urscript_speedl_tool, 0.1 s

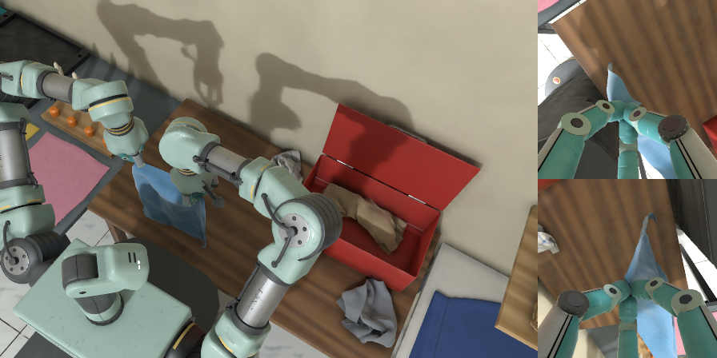R -66 951 532, 7 99 12, -98 9 -17, 3, tips 0 -6 147, 9 7 147, -9 6 147. L -217 951 618, 7 99 12, 50 -14 86, 0, tips 0 2 148, 6 -5 148, -7 -3 144. Base. Camera 1232, 9 85 52, 99 -10 0

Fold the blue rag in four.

speedl(in_tool([-0.077, -0.040, 0.066, 0.03, -0.03, 0.00]), a=5) # right
rq_move(205) # right
set_thumb([0.000, 0.000, 0.000]) # right
set_index([0.000, 0.000, 0.000]) # right
set_middle([0.000, 0.000, 0.000]) # right
speedl(in_tool([0.018, 0.072, 0.064, 0.00, 0.00, 0.00]), a=5) # left
rq_move(195) # left
set_thumb([0.000, 0.000, 0.000]) # left
set_index([0.000, 0.000, 0.000]) # left
set_middle([0.000, 0.000, 0.000]) # left
set_base([0.000, 0.000, 0.00])
